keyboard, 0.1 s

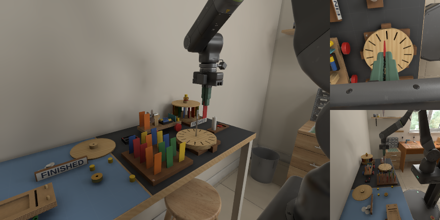R 166 155 652, 0 100 0, 64 0 -77, 2. Base. Camera 1117, 0 28 96, 100 0 0

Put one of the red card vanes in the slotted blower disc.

> f16 x2
